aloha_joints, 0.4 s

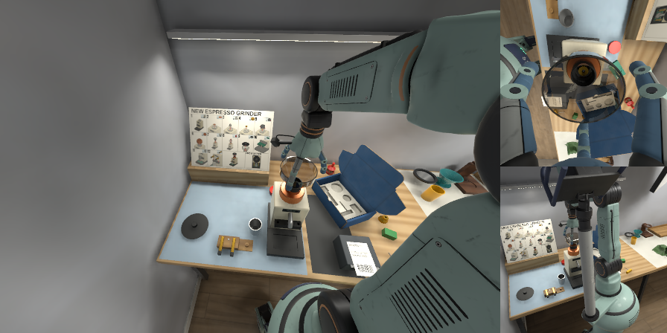R joints 12 -3 115 1 63 36, 357 -76 1151, 1 0 -100, 66 -75 1, 142, tips 0 -80 147, 71 40 147, -70 41 147. Torso joints 304. Base. Camera 47 187 1557, 66 -20 -72, -29 -96 0
[0.214, -0.060, 1.999, 0.022, 1.096, 0.626, 1.00, 0.000, -0.080, 0.147, 0.071, 0.040, 0.147, -0.070, 0.041, 0.147, 0.304, 0.000, 0.000, 0.000]

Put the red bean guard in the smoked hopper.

[0.214, -0.064, 1.991, 0.022, 1.108, 0.626, 1.00, 0.000, -0.080, 0.147, 0.071, 0.040, 0.147, -0.070, 0.040, 0.147, 0.304, 0.000, 0.000, 0.000]
